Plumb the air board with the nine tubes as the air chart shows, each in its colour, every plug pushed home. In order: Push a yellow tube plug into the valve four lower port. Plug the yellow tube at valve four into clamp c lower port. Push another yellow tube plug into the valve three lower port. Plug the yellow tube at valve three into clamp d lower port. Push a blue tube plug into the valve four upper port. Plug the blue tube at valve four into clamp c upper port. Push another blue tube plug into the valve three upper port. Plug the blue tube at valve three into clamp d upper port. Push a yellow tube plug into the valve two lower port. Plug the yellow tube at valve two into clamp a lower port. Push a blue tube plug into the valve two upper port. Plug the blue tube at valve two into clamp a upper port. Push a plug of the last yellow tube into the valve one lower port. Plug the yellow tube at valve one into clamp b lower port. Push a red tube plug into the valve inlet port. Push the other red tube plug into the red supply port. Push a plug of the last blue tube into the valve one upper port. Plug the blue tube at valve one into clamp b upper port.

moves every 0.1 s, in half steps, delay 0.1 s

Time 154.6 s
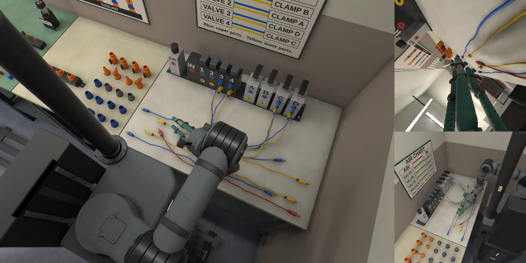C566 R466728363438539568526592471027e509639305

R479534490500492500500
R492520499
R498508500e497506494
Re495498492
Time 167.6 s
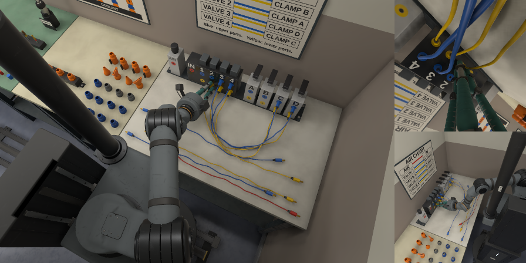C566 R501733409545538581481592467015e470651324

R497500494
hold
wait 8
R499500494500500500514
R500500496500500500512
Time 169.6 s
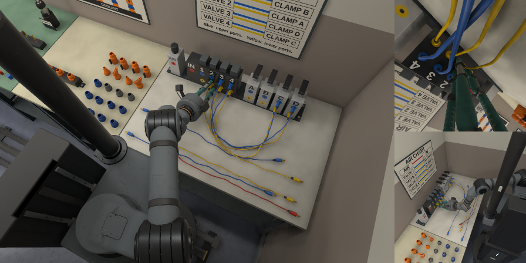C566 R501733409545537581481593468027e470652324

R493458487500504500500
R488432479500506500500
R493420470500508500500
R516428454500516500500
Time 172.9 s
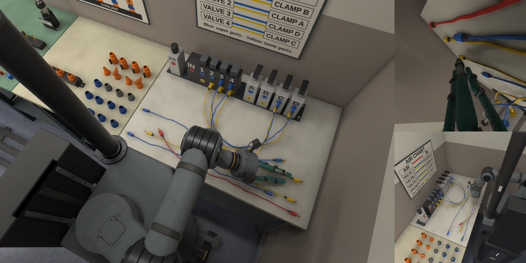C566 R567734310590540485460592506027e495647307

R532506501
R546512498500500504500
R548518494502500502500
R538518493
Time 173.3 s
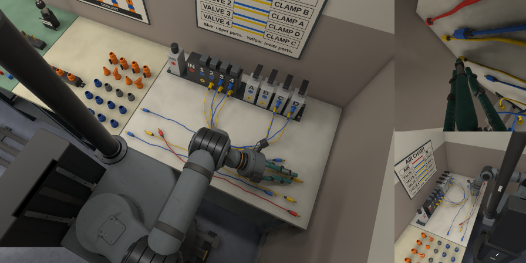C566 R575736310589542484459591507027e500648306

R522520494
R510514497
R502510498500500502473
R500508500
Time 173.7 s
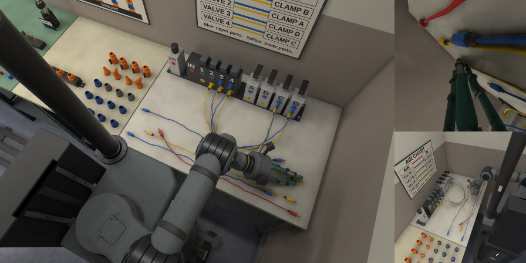C566 R579740309589542484459591507027e504652304

R500510500
hold
R500506498500500500500
R500506500
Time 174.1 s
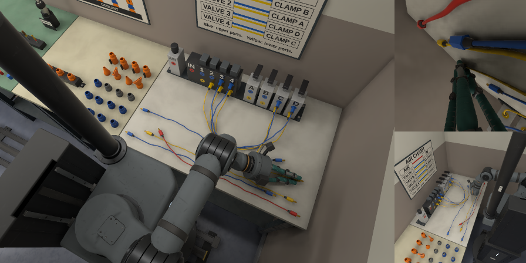C566 R579740309589542484459591508017e504653304

hold
hold
hold
hold
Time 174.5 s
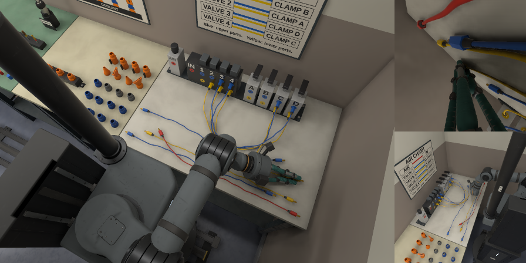C566 R579740309590542484459591507016e504654304

hold
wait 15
R492488505500496502500
R483468512500492502500
R479446530500486500500
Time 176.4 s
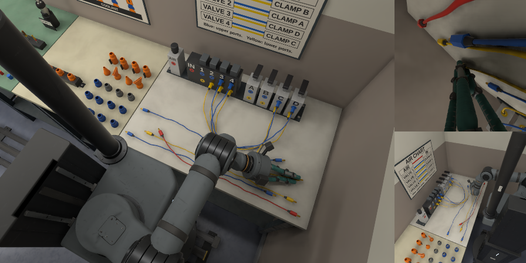C566 R578739310590542486458591507015e504652304

R478438550500480500500
R478442572498474500500
R479450586498468500500
R476458594500464500500
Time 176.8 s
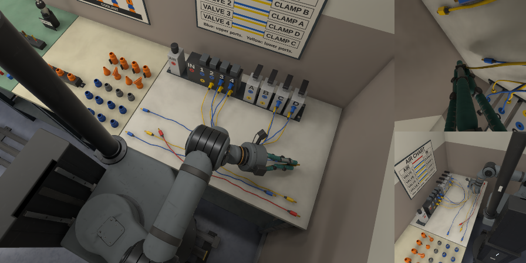C566 R572726322590543501457590499015e499640303

R474462593500464500500
R474466591500462500500
R474470589500462500500
R471474583500462502500
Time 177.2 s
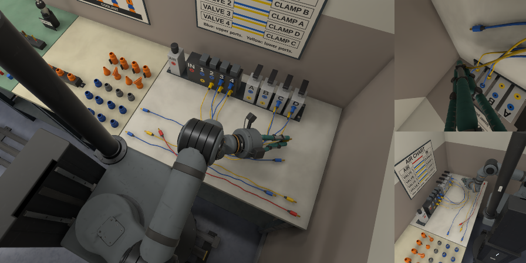C566 R567718342587543526459590487015e495632304

R467480577500462502500
R464484573500462502500
R464488569500462500500
R462496566500460502500
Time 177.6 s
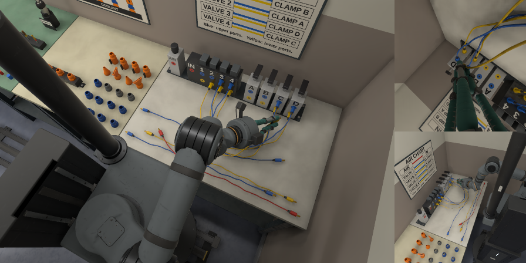C566 R559714359576543548464590476015e494627303

R461502560500460502500
R458508552500462502500
R454514548500462502500
R452518544500462502500
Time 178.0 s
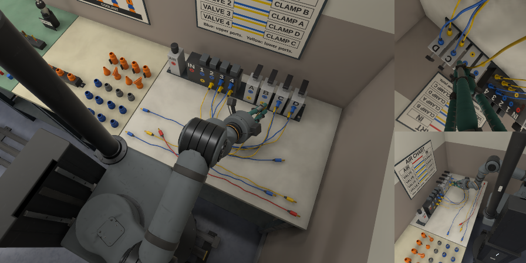C566 R549714371559544567472590466015e496627301

R449520539500462502500
R453532532500464502500
R462544523500468502500
R479554518500478502500
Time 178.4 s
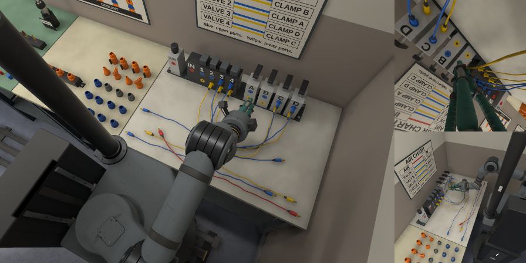C566 R538720379539545580481589459015e500631301

R495556516500488500500
R505550514500494500500
R507538511500496500500
R505522506
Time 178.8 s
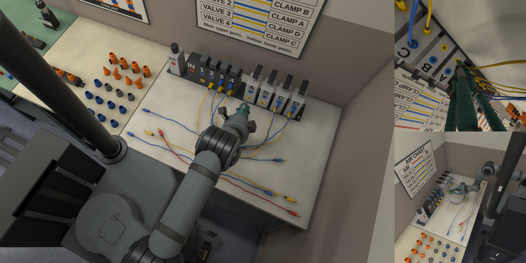C566 R537731383531545584485589458015e504641303

hold
hold
hold
hold
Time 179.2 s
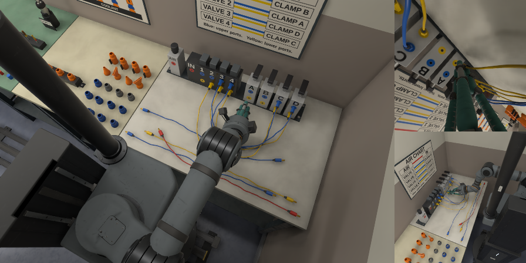C566 R538733383531545584485589458015e505644304

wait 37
R500500502
R503498508502506500500
R505498512504510500500
R505498516504510500500
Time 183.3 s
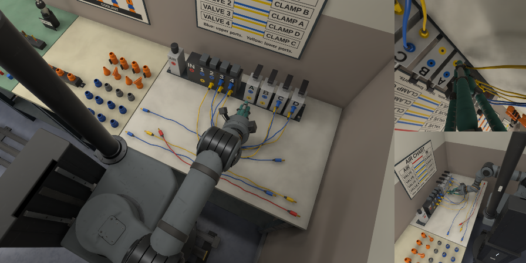C566 R538733384532544584484590459015e505644304

R505498516502506500500
R505500512
R507500509
R507498511
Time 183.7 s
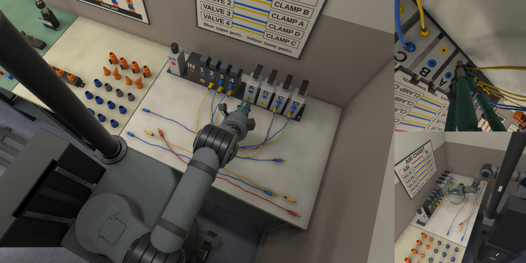C566 R539732387536543583482590461015e503646306

R507498515
R508498517
R510498519
R510498519
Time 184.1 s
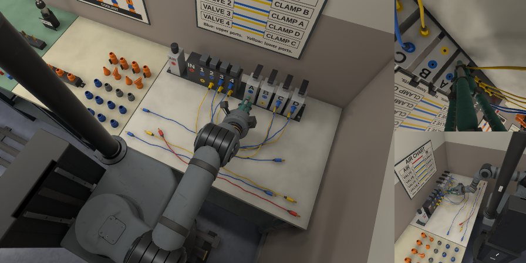C566 R540732389536543583482590461015e504646308

R512498521
R510498519
hold
R505498512
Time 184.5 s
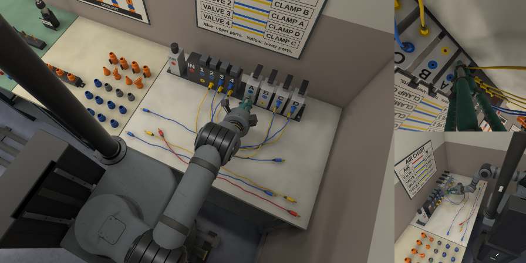C566 R541732390536544582482590460015e504646308

R503498506
R500500502
R498500498
R498500496
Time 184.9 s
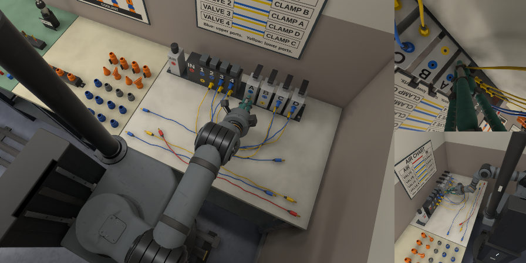C566 R541732390536543582482590461015e504646308

hold
hold
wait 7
R498500498500500500514
R500500498500500500512
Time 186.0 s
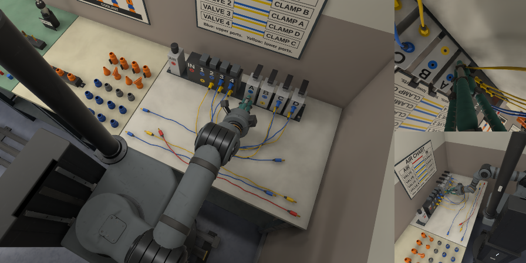C566 R541732390536543583482590461015e504646308

R500500500
hold
hold
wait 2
R498482496
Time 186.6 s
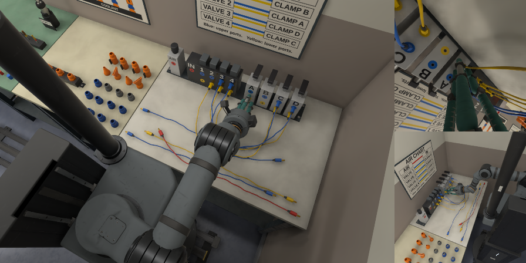C566 R541732390537543583482590461027e504646308

R495460490500498500500
R490436481500494500500
R482422473500492500500
R456430478500482500500
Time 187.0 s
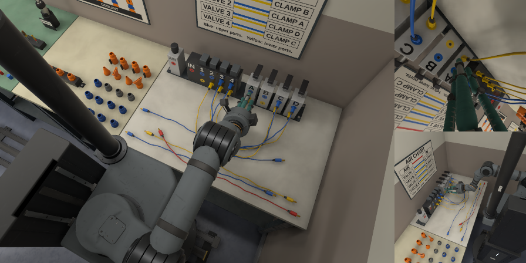C566 R539724388535543583483590461027e503639305

R431450486502472500500
R416474499502466500500
R409494510500464502500
R405504514500462502500
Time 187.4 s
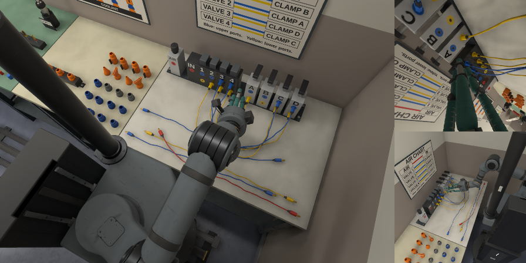C566 R527713384520542589491591459027e501627299

R403506514502460500500
R400508509502460502500
R398510503502460502500
R394512499502460500500
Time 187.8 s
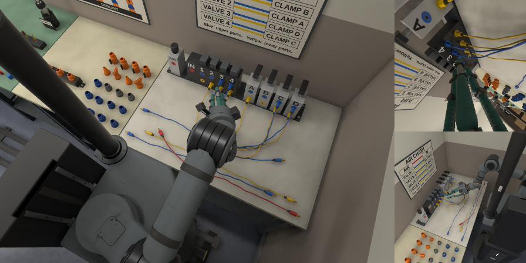C566 R506714387495541591502591459027e501627302

R391514497502462500500
R389518494500462502500
R389522488500462502500
R392524483502464500500
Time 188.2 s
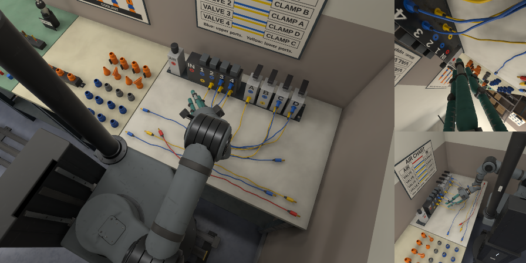C566 R483717385470540586513592462027e499630306

R394524481502466500500
R396526479500466500500
R402532478500468500500
R416542477500474502500
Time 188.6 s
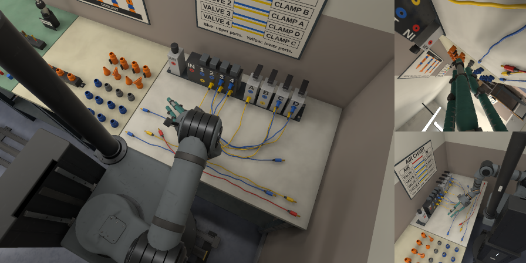C566 R460722381449540576522592467027e494635312

R434548476500480502500
R458546482500486500500
R477538492500492500500
R492522499500496500500
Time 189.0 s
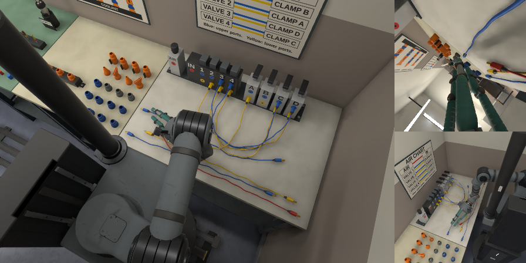C566 R445731376437539567527592471027e490644317

hold
hold
hold
hold
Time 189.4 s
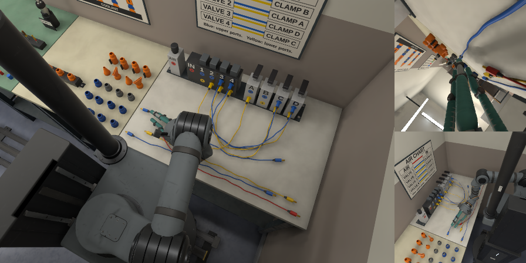C566 R444734376436539566527592472027e490647318

hold
hold
R491500511
R480502524
R467504537502500502500
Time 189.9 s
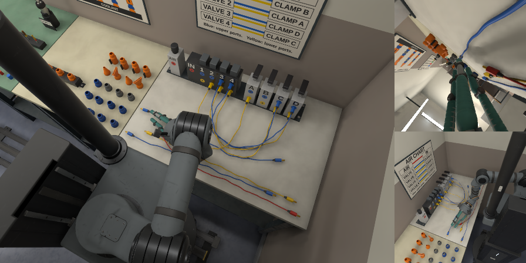C566 R443734377436539566527592472027e489647318

R462506543
R463512537
R470518527
R479520514
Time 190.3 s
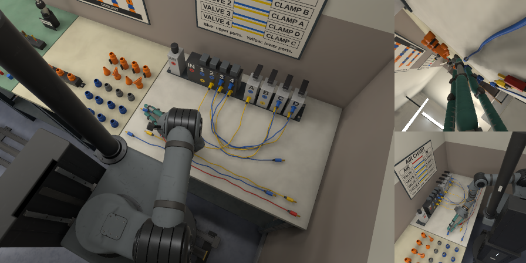C566 R435736385435538566526593473027e482650323

R487516509
R494514503
R498510502500502500473
R500510500
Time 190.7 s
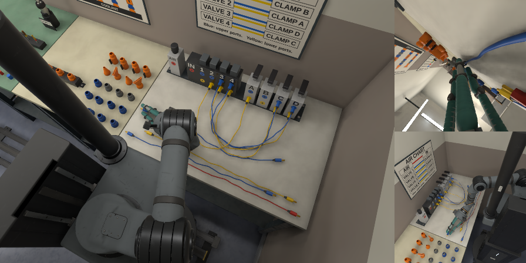C566 R432739387436538567526593473027e479654324

R500510500500500500500
hold
hold
hold
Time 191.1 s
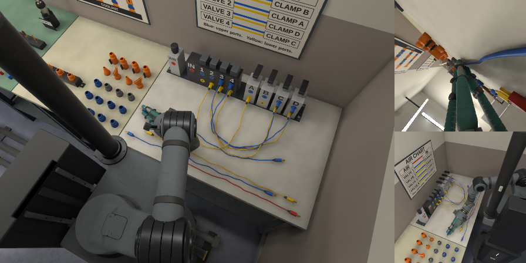C566 R432740387435537567526593474018e480655324

R500506500
hold
hold
hold
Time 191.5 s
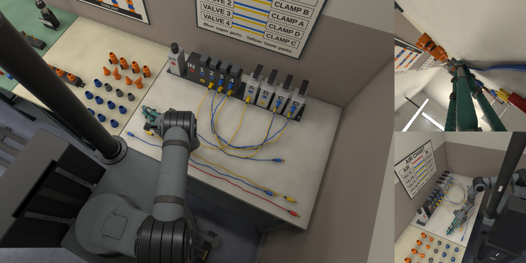C566 R432741387435537567526593474015e480656324

hold
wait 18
R504486500498504498500
R510466501498508498500
R521444510500516500500
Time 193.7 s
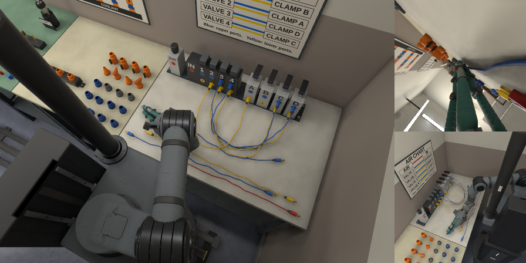C566 R433739387437538568526592472015e479654324

R534436523500524500500
R545444538500528500500
R552456548500532500500
R554464549500536502500
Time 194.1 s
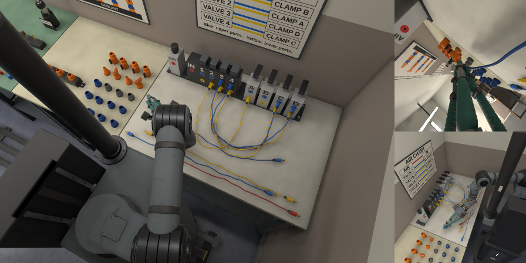C566 R441726393451539578521592467015e477641321

R554466547500538500500
R554468541500536500500
R553470538500536500500
R557472533500538500500
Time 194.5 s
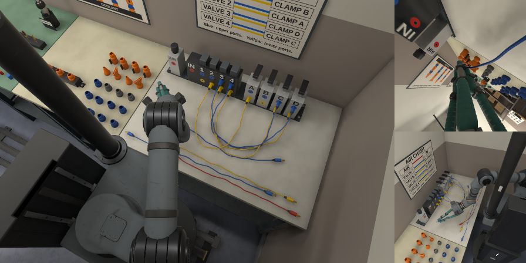C566 R452719403473539588510592463015e474635319

R557474529500538498500
R558476521500536498500
R560480515500536500500
R563484507500538500500e480490504
